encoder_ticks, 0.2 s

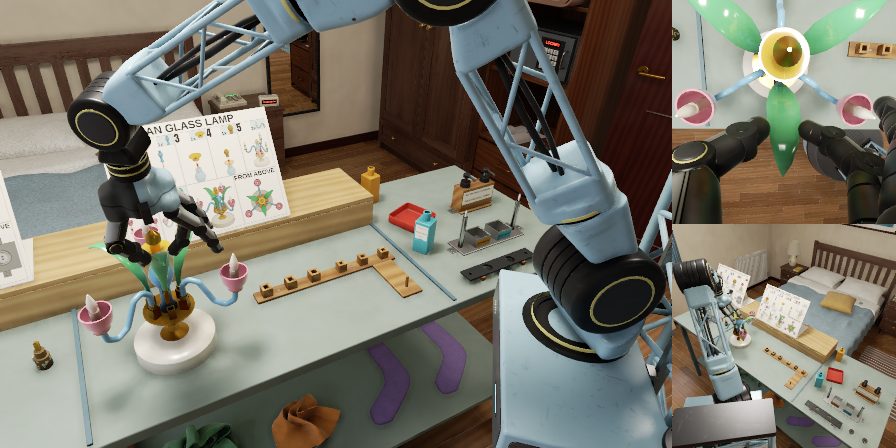R joints -23 29 -17 93 -4 57 146, 761 69 1154, 7 -20 -98, -73 -68 8, 27, tips 0 -26 176, 30 95 176, 0 25 178, -30 94 177. Torso joints 567. Base. Camera 283 652 1651, 22 -81 -54, -96 -27 1
1788,2382,1850,3102,2003,2692,3714,27,0,-26,176,30,95,176,0,25,178,-30,94,177,567,0,0,2048

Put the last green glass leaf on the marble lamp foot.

1788,2381,1850,3110,2002,2681,3713,13,0,-16,173,30,95,176,0,9,173,-30,94,177,567,0,0,2048
